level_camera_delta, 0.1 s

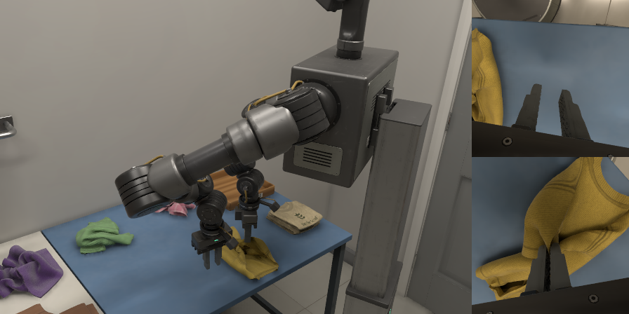R 72 882 1288, 0 100 0, 4 0 -100, 3. L -37 854 1114, 1 99 13, -87 7 -50, 24. Base. Camera 1755, 2 41 91, 100 -4 0

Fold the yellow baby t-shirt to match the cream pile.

R496501484500489500499 L500500500 B500500500
